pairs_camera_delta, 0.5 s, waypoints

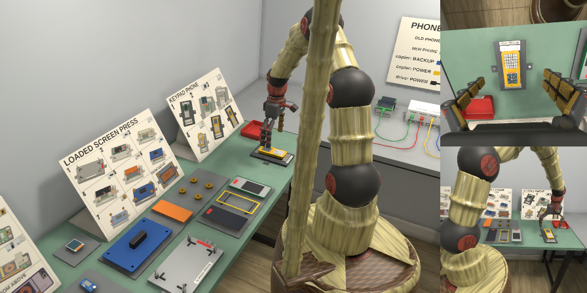R 221 -31 1574, 1 85 53, -53 45 -72, 132. Base. Camera 1749, 0 -85 -53

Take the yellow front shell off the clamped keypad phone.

position x=+3 y=+33 z=+26 rotation rx=-0.1 ry=-1.2 rz=-0.8 grip=-40 | base forward=+0 left=+0 turn_left=+0.0
